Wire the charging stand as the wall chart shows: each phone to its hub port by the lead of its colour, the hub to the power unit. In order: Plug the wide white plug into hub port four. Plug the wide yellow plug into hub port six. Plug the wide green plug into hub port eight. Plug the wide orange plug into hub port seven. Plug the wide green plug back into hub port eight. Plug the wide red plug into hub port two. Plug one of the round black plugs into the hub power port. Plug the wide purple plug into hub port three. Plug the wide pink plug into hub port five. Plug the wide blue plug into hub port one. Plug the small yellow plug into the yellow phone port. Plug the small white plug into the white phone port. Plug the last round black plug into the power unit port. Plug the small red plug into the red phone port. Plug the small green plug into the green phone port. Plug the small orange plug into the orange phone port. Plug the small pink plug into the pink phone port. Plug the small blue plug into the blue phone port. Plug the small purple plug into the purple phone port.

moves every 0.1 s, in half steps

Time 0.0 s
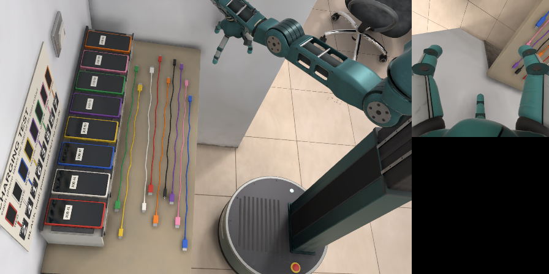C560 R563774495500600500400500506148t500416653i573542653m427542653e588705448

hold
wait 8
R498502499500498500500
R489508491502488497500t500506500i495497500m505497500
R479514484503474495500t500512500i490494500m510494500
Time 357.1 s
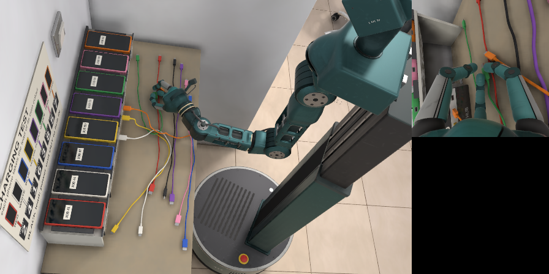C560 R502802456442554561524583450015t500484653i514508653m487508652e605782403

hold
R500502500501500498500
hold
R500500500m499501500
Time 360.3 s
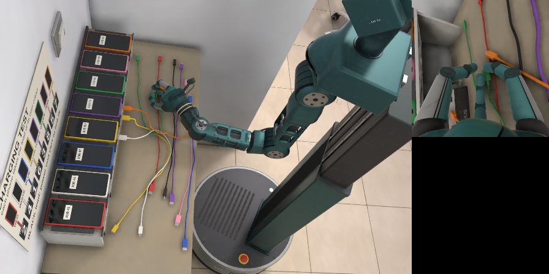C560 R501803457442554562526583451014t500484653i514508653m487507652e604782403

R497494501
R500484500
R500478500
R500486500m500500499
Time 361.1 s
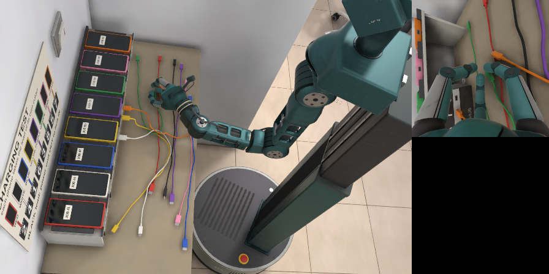C560 R501799457442554561526583451015t500484653i514508653m486508653e604782403

hold
hold
hold
hold
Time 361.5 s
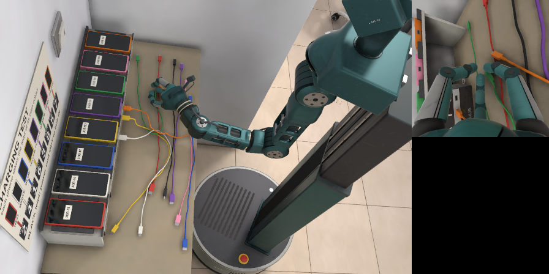C560 R501799457442554561526583451015t500484653i514508653m486508653e604782403

hold
hold
hold
hold
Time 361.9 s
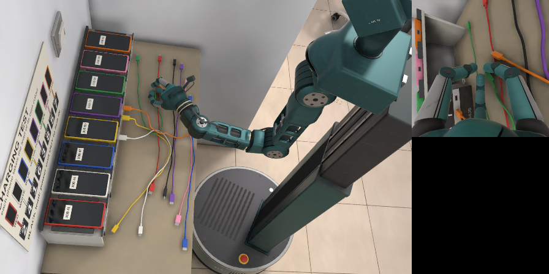C560 R501799457442554561526583451015t500484653i514508653m486508653e604782403

hold
hold
R498498496503508492500
R494494491505516484500
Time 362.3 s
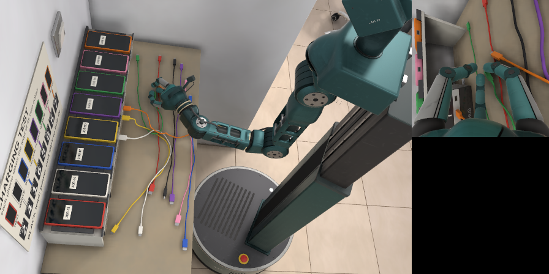C560 R501799457445555563526583451015t500484653i514508653m486508653e603782403

R490494489506520483500
R492496490506520483500
R492500490507520481500
R492504490506518480500
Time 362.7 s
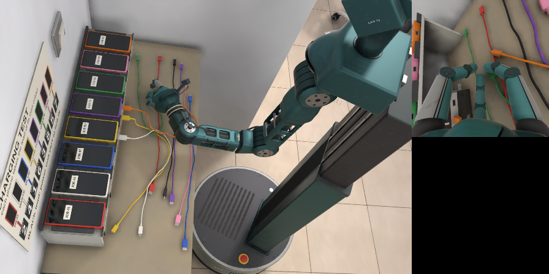C560 R499798455462557573530582451015t500484653i514508653m486508653e593782403

R492506490505518482500
R494508491505518484500
R497510493505512489500
R499512497
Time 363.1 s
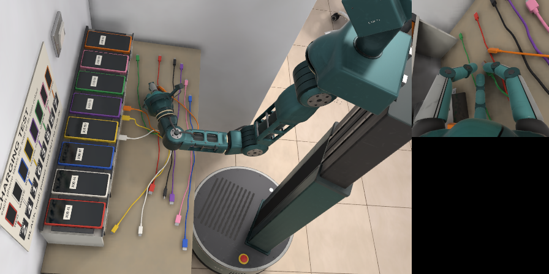C560 R499800453478557579534580451015t500484653i514508653m486508653e584780402

R500510500
R502510501
R500508500
R500508500
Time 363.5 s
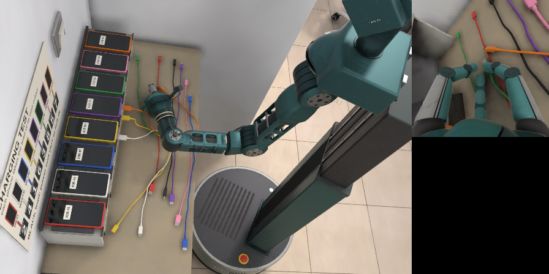C560 R499802453478557579534580451015t500484653i514508653m486508653e583780402

R500506500499500502500
R502506501498500503500
hold
hold
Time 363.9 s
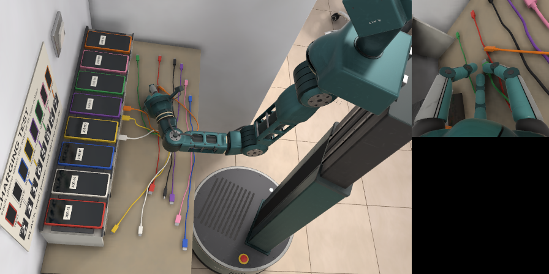C560 R499802453477557579532581451014t500484653i512507652m486508653e584780402

hold
R493504500
R488504500i502501501
R482504498
R478504498i503502501
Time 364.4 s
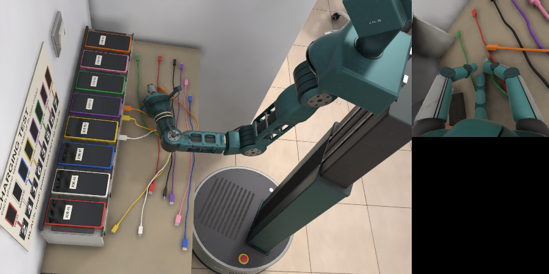C560 R497802453477557579533581451014t500484653i512507652m486508653e582780402

R476504496
R478504498
R479506499
R484504499m501500500
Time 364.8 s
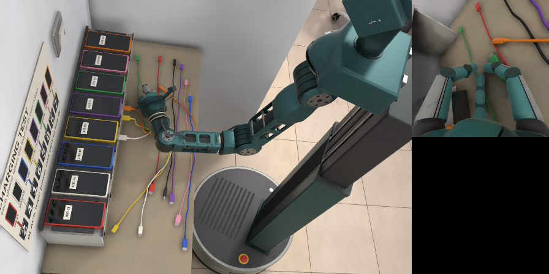C560 R493803452477557579533581451015t500484653i514508652m486508653e577779402

R491502499
hold
R501502503
R505502503
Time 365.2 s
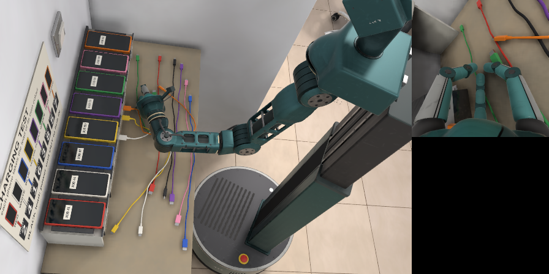C560 R492803452477558578533581451015t500484653i514508652m487507652e577778402

R508502503i501500501
R508500503
R506498502m499500500
R504494500
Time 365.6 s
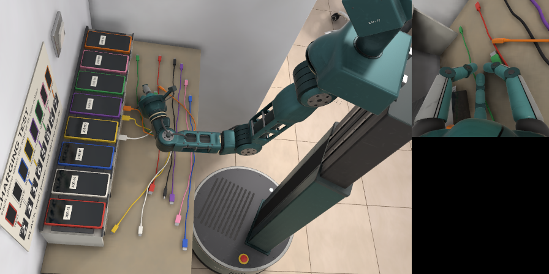C560 R493803452477558578533580450015t500484653i514508653m487508653e578779402

R502490501
R500488500i499500500
Ri499499499
hold
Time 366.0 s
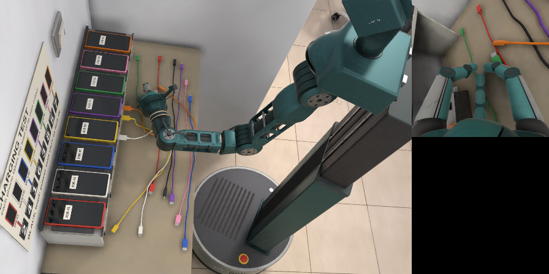C560 R494801452477558578533580450015t500484653i514508653m486508653e579779402

hold
hold
hold
R508486505t500502500i499500500m501499500
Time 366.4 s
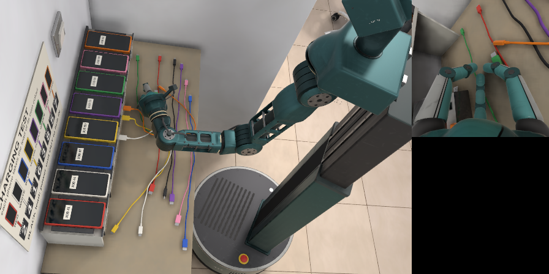C560 R494801452477558578533580450014t500484653i513508652m486508653e579779402

R517472511501498503500t500506500i496498500m504497500
R520466517503492509500
R518468524506486516500t500506500i496498500m505497500
R517464530508476524500t500506500i496497500m505497500
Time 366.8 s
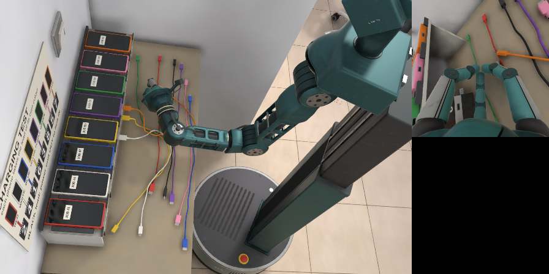C560 R497794456469554578530583454005t500490653i510506652m490506653e586781403

R519460534511466531500t500505500i496497500m505497500
R522464528512462526500i495497500m505497500
R523472520511460516500t500504498i496498498m504497498
R522484510509460508500t500507497i494497497m507496496
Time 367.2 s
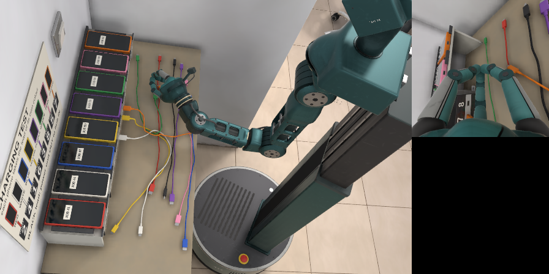C560 R500787462441542569525591467000t500493654i508504654m493504654e603782403

R519494503507462500500t500506497i495497497m506497496
R517502496504464493500t500506497i494496497m507496496
R514506493501466487500
R510512488499468483500
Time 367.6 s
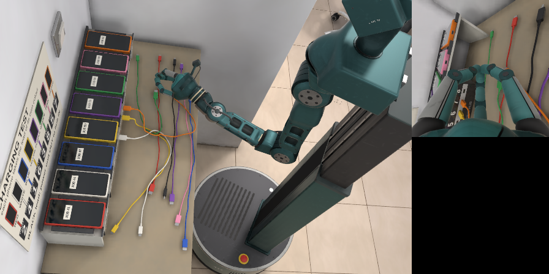C560 R504787461426543553537590478000t500493654i507504653m493504653e612782399

R507514485497470479500
R502518482492470476500m506496497
R500520481490472472500t500505497i495497497
R497522479487474468500
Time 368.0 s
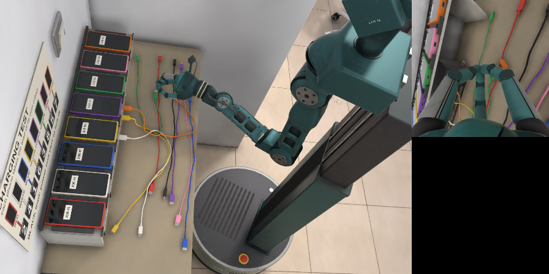C560 R505791457426558534556581484000t500493653i507504653m493504654e611782397

R492522476486476467500
R487524475482478465500
R485522476482482465500m506497496
R487518480485488469500
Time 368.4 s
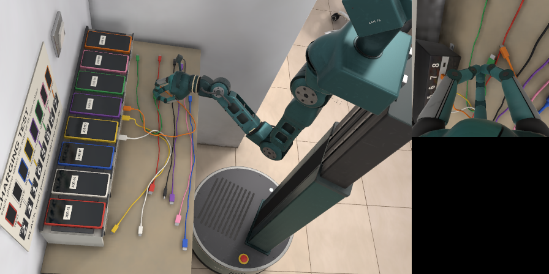C560 R503796451439578516576563486000t500493653i507504653m493504654e603782403

R489514484487492475500
Rm505497497
R499502497498498496500t500505497
R501500498
